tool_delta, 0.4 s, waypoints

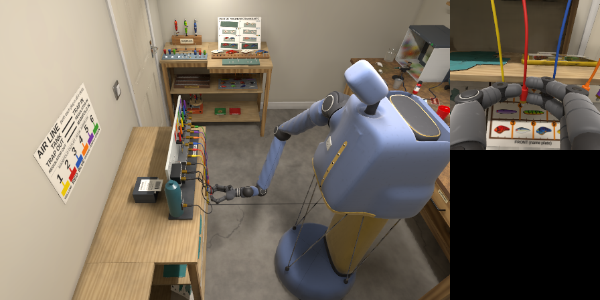R -105 1584 1227, -100 8 -2, -2 3 100, 5, tips 0 -16 158, 15 9 160, -15 13 160. Base. Camera 2076, 0 69 73, 100 0 0

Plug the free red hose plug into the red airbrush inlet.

R502500495500500500495t500518489i500485491m500485492
